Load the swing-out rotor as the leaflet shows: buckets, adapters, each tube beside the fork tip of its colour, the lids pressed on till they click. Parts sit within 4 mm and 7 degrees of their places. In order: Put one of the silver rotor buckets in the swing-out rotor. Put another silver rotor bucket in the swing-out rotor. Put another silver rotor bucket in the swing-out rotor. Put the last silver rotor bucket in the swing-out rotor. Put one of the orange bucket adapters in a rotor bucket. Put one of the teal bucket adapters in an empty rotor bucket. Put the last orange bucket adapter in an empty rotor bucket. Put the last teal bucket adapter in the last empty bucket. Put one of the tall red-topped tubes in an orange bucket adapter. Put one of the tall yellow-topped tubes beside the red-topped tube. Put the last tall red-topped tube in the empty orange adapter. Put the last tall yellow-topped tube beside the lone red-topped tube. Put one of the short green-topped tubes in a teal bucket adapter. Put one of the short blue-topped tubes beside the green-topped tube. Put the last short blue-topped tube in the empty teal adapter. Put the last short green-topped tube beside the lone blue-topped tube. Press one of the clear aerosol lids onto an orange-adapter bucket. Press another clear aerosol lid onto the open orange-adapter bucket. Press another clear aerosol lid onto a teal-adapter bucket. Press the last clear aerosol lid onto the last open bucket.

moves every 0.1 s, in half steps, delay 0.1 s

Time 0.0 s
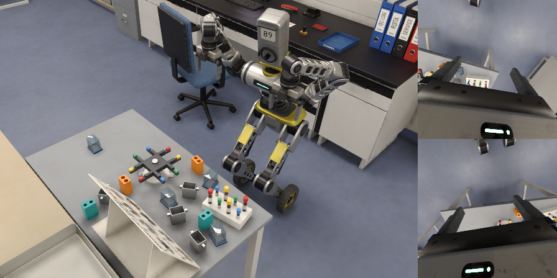C540 R504718631500600500574500433110e506685700 L579718555500600500574500433110e636691588

hold
R500496500 L500496500
R500486500e500486500 L500486500e500486500
R500472500e500470500 L500472500e500470500
R500460500e500460500 L500460500e500460500
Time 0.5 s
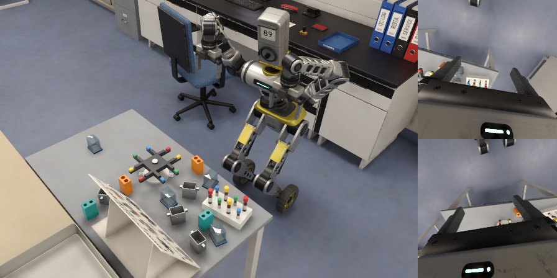C540 R504716631500600500574500433110e506684699 L579716555500600500574500433110e636690588

R500452500e502458498 L500452500e496456502
R500448500e502458496 L500448500e494456502
R500454500e500460498 L500454500e498458500
R500460500e500460500 L500460500e500460500
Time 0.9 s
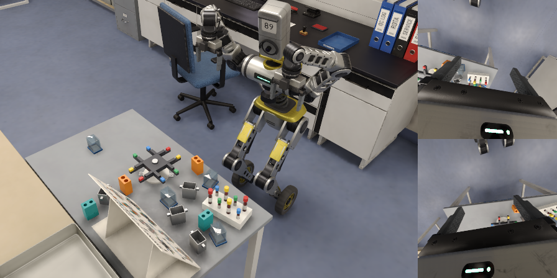C540 R504705631500600500574500433110e506675699 L579705555500600500574500433110e635681589

R500464500e500460500 L500464500e502460498
R500460500e500458500 L500460500e500460500
R500458500e500458500 L500458500e500458500
R500460500e500458500 L500460500e500458500
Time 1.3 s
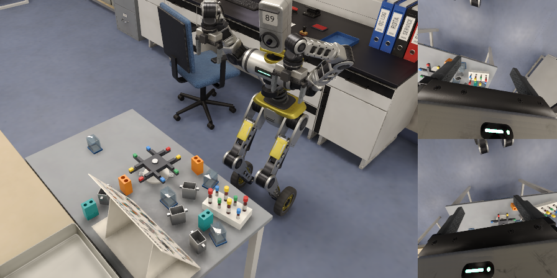C540 R504696631500600500574500433110e506664699 L579695555500600500574500433110e635670589

R500460500e500458500 L500460500e500460500
R500460500e500460500 L500460500e502460500
R500460500e500460500 L500460500e500460500
R500464500e498460502 L500464500e502460500
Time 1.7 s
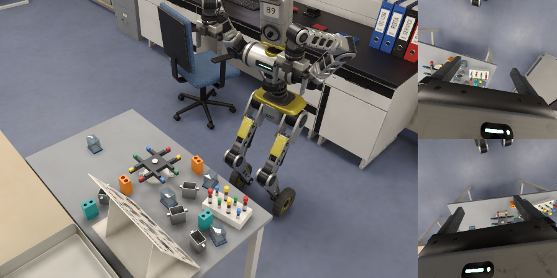C540 R504687631500600500574500433110e506655699 L579686555500600500574500433110e635661589

R500472500e496460504 L500470500e506462498
R500484500e496474504 L500484500e506476496
hold
hold
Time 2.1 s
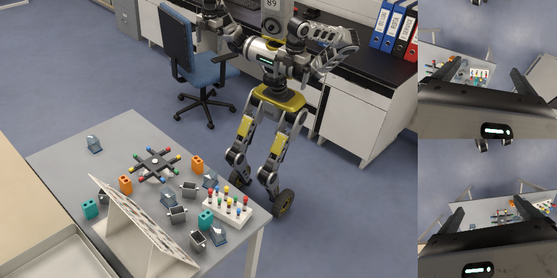C540 R504683631500600500574500433110e506650700 L579682555500600500574500433110e636656588

R500498500 L500498500
hold
hold
B503500502
B511500509
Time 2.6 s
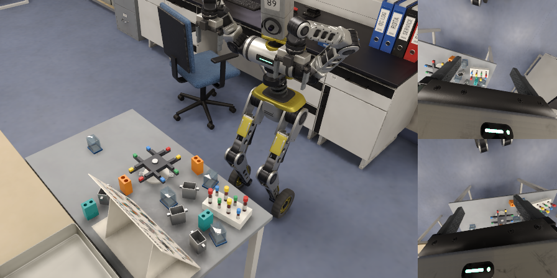C540 R504683631500600500574500433110e506650699 L579682555500600500574500433110e636656588

B522500519
B534501528
B544502536
L500502496 B552502543
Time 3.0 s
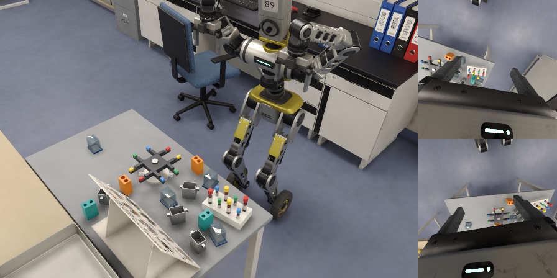C540 R500683617500600500579500438110e496650682 L580682546500600500579500438110e635656581

R500500496 B559502549
B563503553
L500500498 B565504555
B565504555
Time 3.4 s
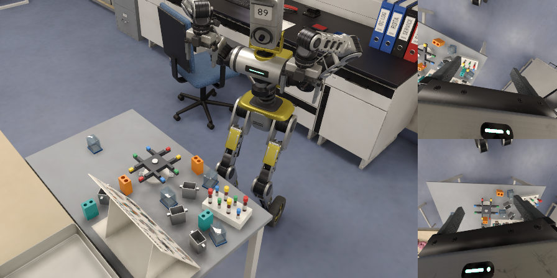C540 R495683583500600500587500451110e480650645 L584682525500600500587500451110e633656568

B563503552
B558502548
B551502543
B543502537
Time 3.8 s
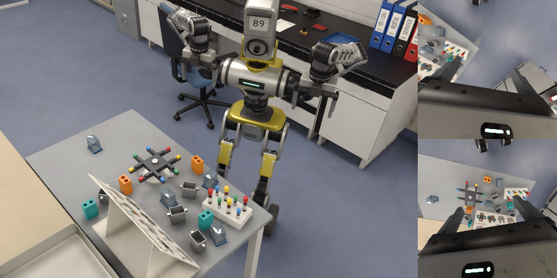C540 R494683551500600500593500463110e473650617 L591682506500600500593500463110e634656558

B533501529
B522500519
L498498504 B511500509
R498498506 L498498504
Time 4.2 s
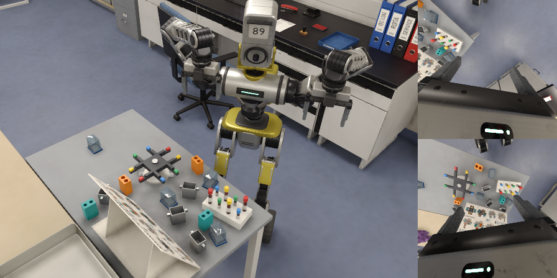C540 R497683530500600500596500472110e469650593 L597683495500600500596500472110e635656550

hold
R500500502
hold
hold
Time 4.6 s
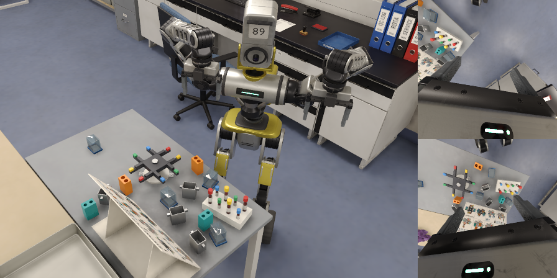C540 R497683531500600500596500472110e469650594 L597682495500600500596500472110e635656550

hold
R492522486500506500460e486514484 L512526510500496500500e532518500
R484544468500514500460e478522472 L528552520500490500500e562532506
R478564452500520500474e482522468 L542574528500484500500
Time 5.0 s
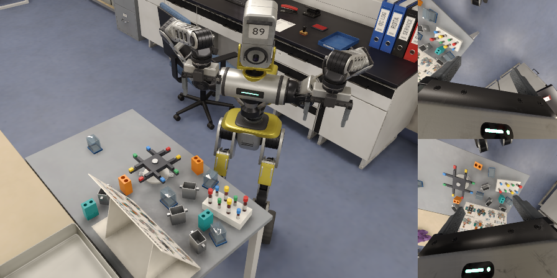C540 R496686529500600500595500469077e466652591 L599686497500600500597500474110e641659550

R476574446500524500500e482528462 L546584534500482500500
R472580444500526500500e478536456 L548590538500482500500e572542534
R470582440500526500500 L546590536500482500500
R470580440498526500500 L546592536502482500500
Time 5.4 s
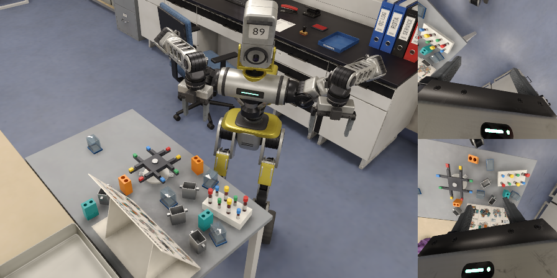C540 R491700519500600500589500455066e463657584 L607702503500600499599500486110e653666555

R472580442498526500500e488540456 L546594534502482500500
R472580442500526500500e490544452 L542596530500482500500
R472580442500526500500e492550452 L536598526500482500500
R474582444498526502500e494554454 L530602524502482500500
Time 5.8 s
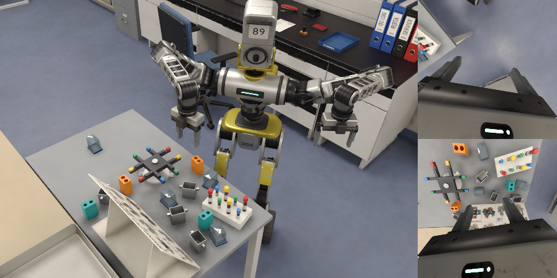C540 R484720504501600501577500436066e461669571 L618725511500600499600500501110e670687561

R474584448498524502500e498552456 L526604520502484500500
R476586450500524500500e500554458 L518602514500484500500
R478590456500526500500e498558460 L512596510500484498500e510644492
R482594462498526500500 L506578506500486498500e498610496
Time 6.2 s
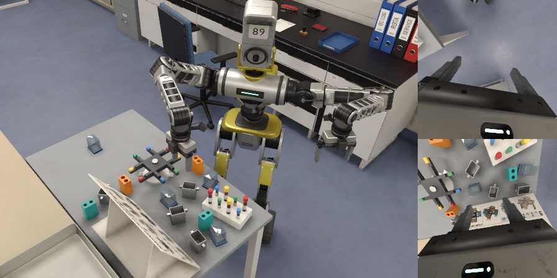C540 R479736494500600501565500424066e461678564 L623745514499600500599501512110e675708561

R484596468498526500500 L504556504500490500500e498558508
R486596474498526500500 L502528504e500520508
R490598478500526500500e500562476 L500510502e500504502
R494598486500524500500e498564480 Le498498500
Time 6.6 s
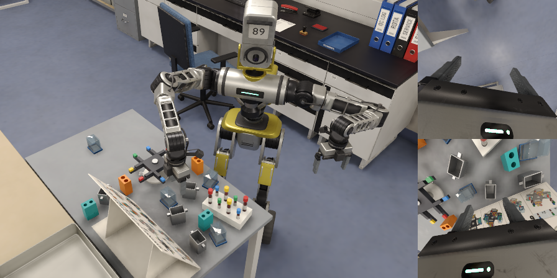C540 R475759487500600500547500411066e461694555 L623758515500600500598500520110e675724561

R496592490500522500500
R498572494498518500500
R500550498498512500500
R498526500
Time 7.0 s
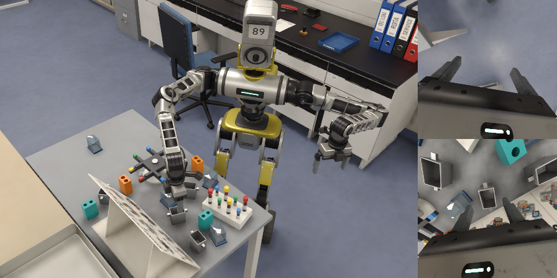C540 R475776485500600500534500406066e462702553 L623758515500600500598500520110e675724561

hold
R500500500
hold
R500502500
R500518500
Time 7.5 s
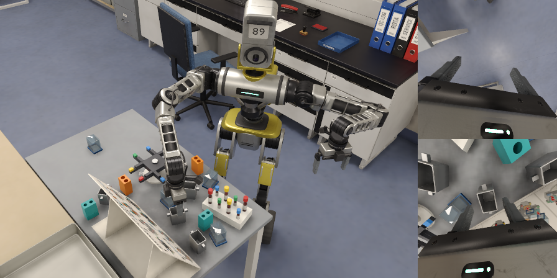C540 R475779485500600500532500405066e462703553 L623758515500600500598500520110e675724561

R500536498
R500538498
R500530500
R500516500
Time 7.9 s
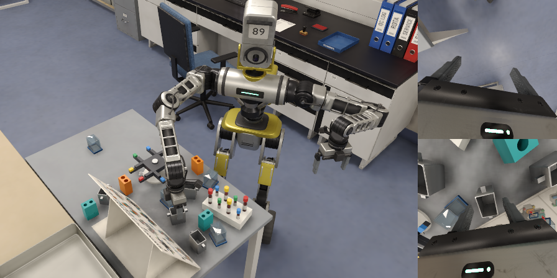C540 R475786484500600500532500405066e463708552 L623758515500600500598500520110e675724561

hold
hold
R500500500500500500469
hold
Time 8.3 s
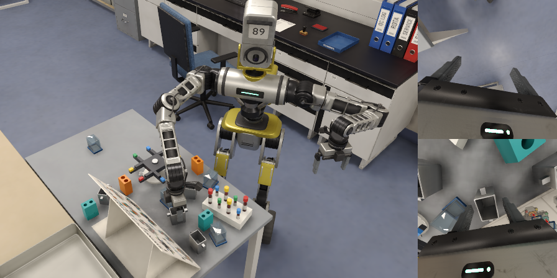C540 R474787484500600500532500405066e463708551 L623758515500600500598500520110e675724561

hold
hold
R500496500
R500474502500496500493
R500448504500492500504
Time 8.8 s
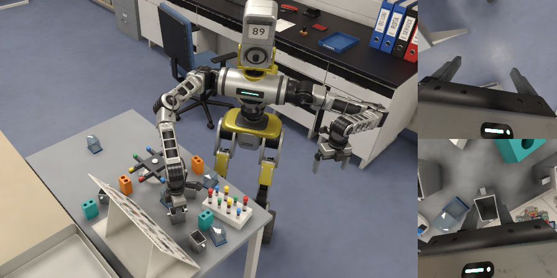C540 R474787484500600500532500405040e462707552 L623758515500600500598500520110e675724561

R496428518500488500500
R490420536500484500500
R482430560500482500500e452436550
R478450578502480500500
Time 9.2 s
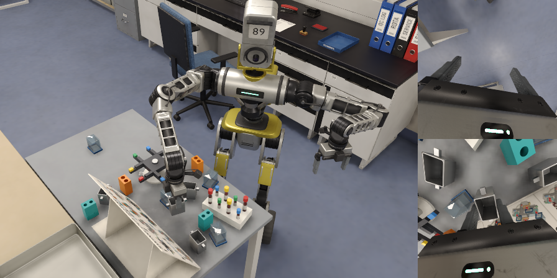C540 R473771490500600499541499409039e455695559 L623758515500600500598500520110e675724561

R476470590502480500500e434472572
R474482594502480500500e430492578
R474484594500480500500
R474484594500482500500
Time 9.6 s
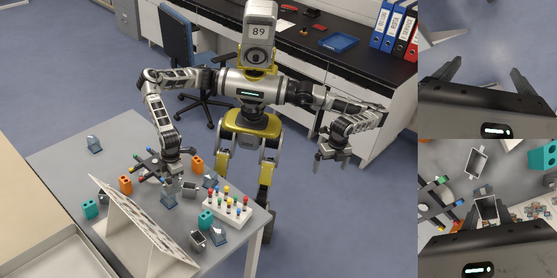C540 R468765507500600500553500415039e444691572 L623758515500600500598500520110e675724561

R476488592502482500500
R476494584502482500500e458522576
R482504564502486500500e468528558
R488510542502492500500
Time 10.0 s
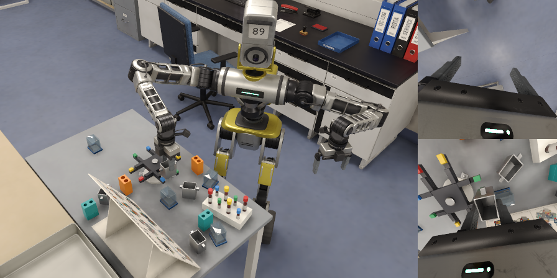C540 R463763528500600499565499424039e431694593 L623758515500600500598500519110e675724561

R494508520502496500500
hold
hold
R500500500
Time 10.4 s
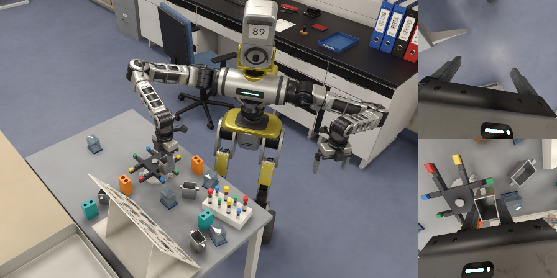C540 R461764532500600500567500426039e430695595 L623758515500600500598500520110e675724561

R500502500
R500508500
R498518500
R498538500
R500554498
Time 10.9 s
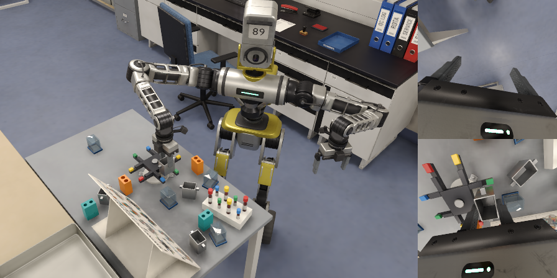C540 R461767532500600500567500426039e430697594 L623758515500600500598500520110e675724561

R500554498
R500546500e496528494
R500536502
R500528502
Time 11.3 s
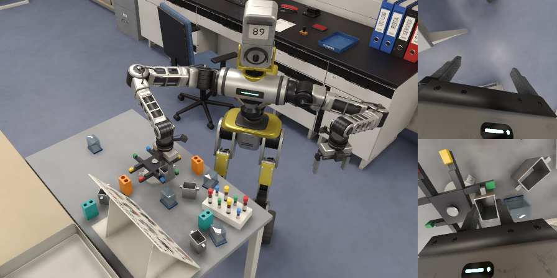C540 R461777531500600500567500426039e430701592 L623758515500600500598500520110e675724561

R500516500
R500506500
hold
hold
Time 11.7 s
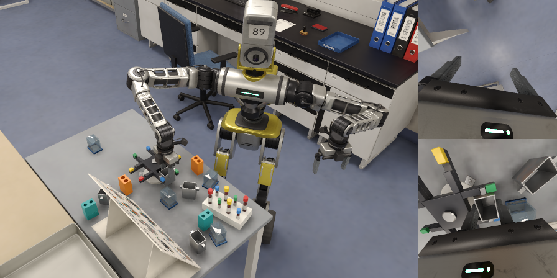C540 R461781531500600500567500426039e429702592 L623758515500600500598500520110e675724561

R500504500500498500512
hold
hold
hold
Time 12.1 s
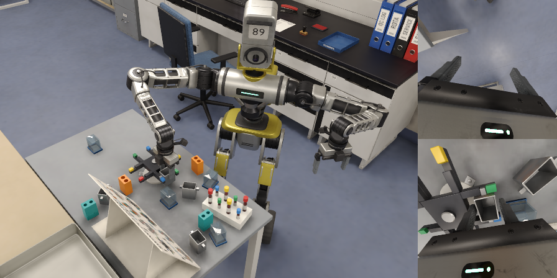C540 R461782531500600500568500427051e429703592 L623758515500600500598500520110e675724561

R500482500
R500456500
R504442498500510500500
R510448494500526500500
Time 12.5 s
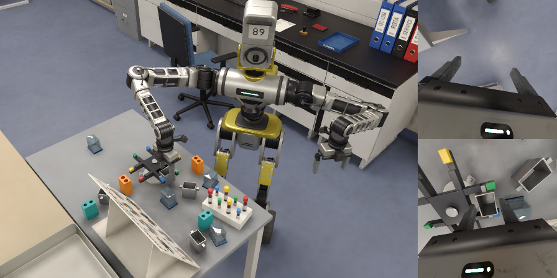C540 R461776531500600500568500426051e429701593 L623758515500600500598500520110e675724561

R522466486500534500515
R532488480500538500500
R538504476500538500500
R540512474500538500500
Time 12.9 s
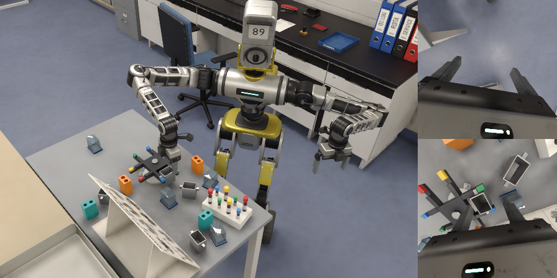C540 R467770528500600500546500411066e431698590 L623758515500600500598500520110e675724561

R540514476500538500500e522490458
R540514476500538500500
R540514476500538500500
R542516476500538500500 L500500500
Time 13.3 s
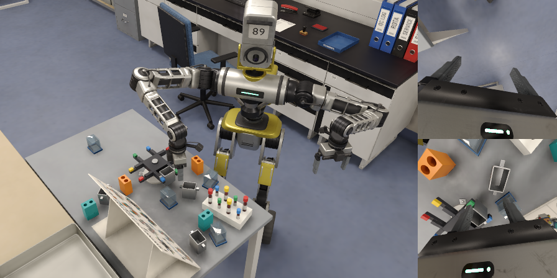C540 R477773522500600500516500401066e437697578 L623758515500600500598500520110e675724561

R540516476500538500500
R536518478500536500500
R528520482498532500500
R516522488498524500500
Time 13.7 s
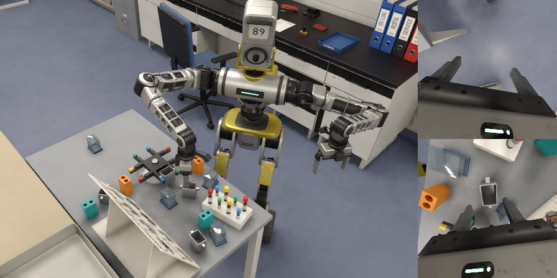C540 R484777518499600500489500401066e442698571 L623758515500600500598500520110e675724561

R506516496500516498500
hold
hold
R502500500
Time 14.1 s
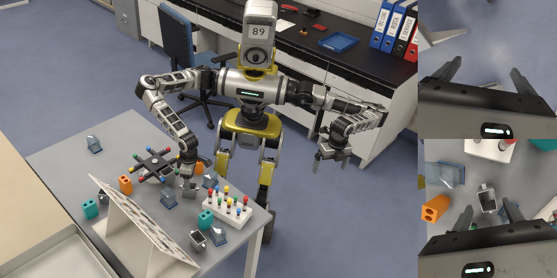C540 R485779517500600500482500402066e443699570 L623758515500600500598500520110e675724561

hold
R500512500
R500530498
R500538498500498502500
R500534498
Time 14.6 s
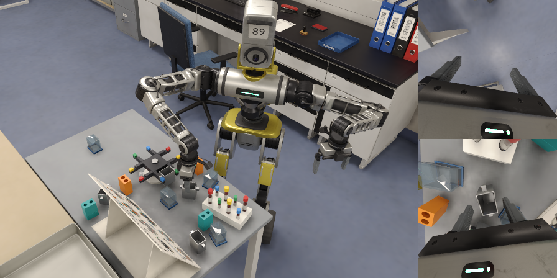C540 R485783517500600500482500402066e443700569 L623758515500600500598500520110e675724561

R500524500
Re502498498
hold
hold
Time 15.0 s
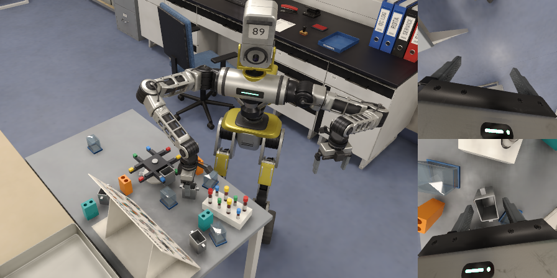C540 R485787517500600500483500402066e444702567 L623758515500600500598500520110e675723561

R500500500500500500468
hold
hold
hold
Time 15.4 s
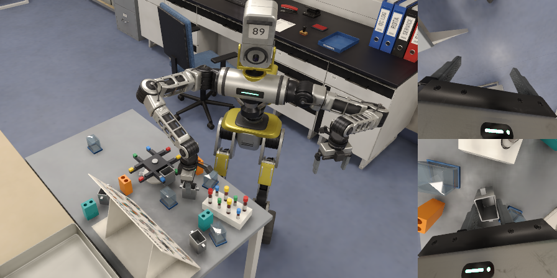C540 R485787517500600500483500402040e444702567 L623758515500600500598500520110e675724561

R500484500500502500500
R500458502500508500493
R496430508500514500504
R490412518500522500500
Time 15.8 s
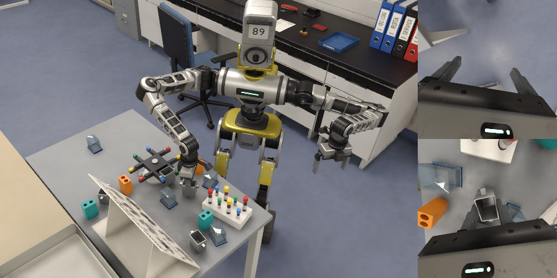C540 R485779517500600500477500403039e443698570 L623758515500600500598500520110e675724561

R482412536500528500500
R472424556500530500500
R464448574500530500500e462476580
R458472586500530500500e458490592
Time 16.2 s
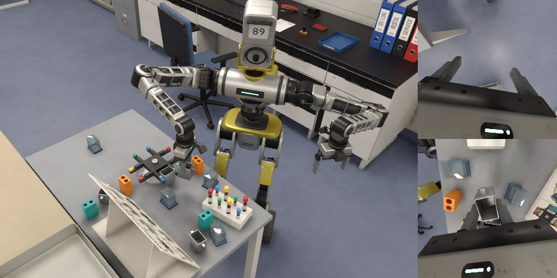C540 R479763528500600499457499410039e436691584 L623758515500600500598500520110e675724561

R454492594502530500500
R452504594502530500500
R454510592502530500500e464550604
R456510590502530500500e472562606
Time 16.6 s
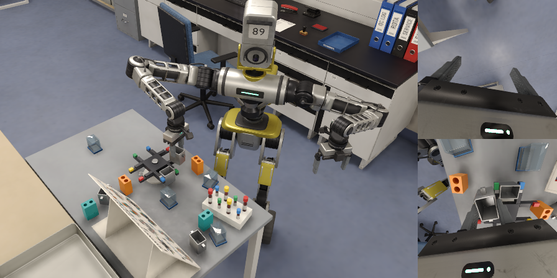C540 R471762546500600499440499420039e429694600 L623758515500600500598500520110e675724561

R462510578502526500500
R470508558502518500500
R482506536502512500500
hold
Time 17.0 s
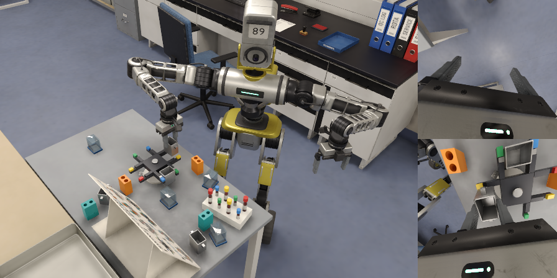C540 R463764561500600500427500432039e425707623 L623758515500600500598500520110e675724561

hold
hold
R500508500
R500518498500498500500
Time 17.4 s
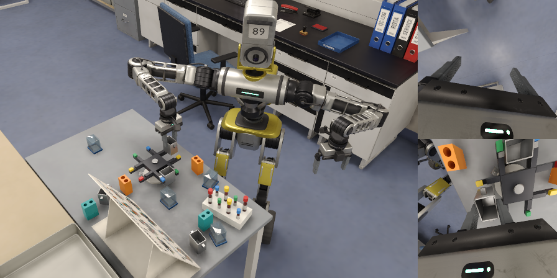C540 R463765562500600500426500432039e425707623 L623758515500600500598500520110e675724561

R500538498
R500554498
R498554500
R500546500e496516500
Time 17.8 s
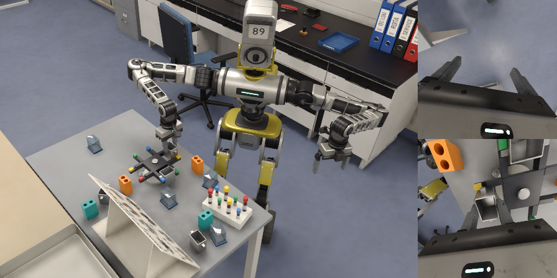C540 R463775561500600501427500432039e424709621 L623758515500600500598500520110e675724561

R500536500
R500528500
R500514500
hold
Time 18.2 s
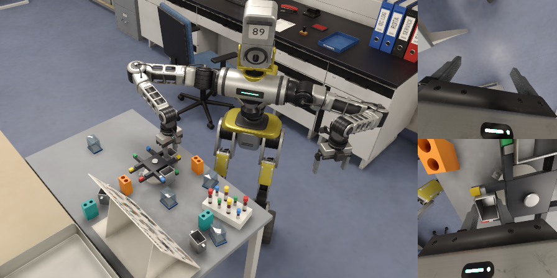C540 R463781561500600500427500432039e424711620 L623758515500600500598500520110e675724561

hold
R500502500500500500512
hold
hold
